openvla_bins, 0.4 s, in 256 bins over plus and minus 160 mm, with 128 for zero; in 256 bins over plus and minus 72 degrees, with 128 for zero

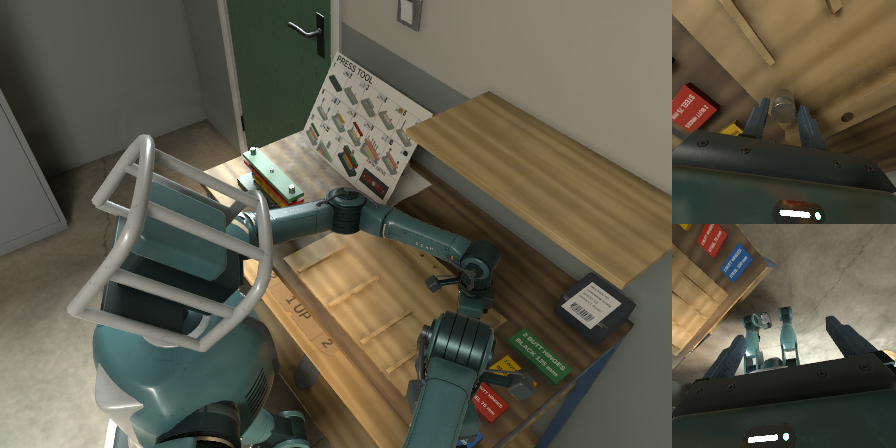R 136 278 736, 0 71 71, 14 70 -70, 110. L 283 216 1196, 0 71 71, 23 -69 69, 40. Base. Camera 1055, 0 -70 -71

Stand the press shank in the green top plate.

128 128 128 128 128 128 255 128 127 127 128 128 128 46 128 128 128
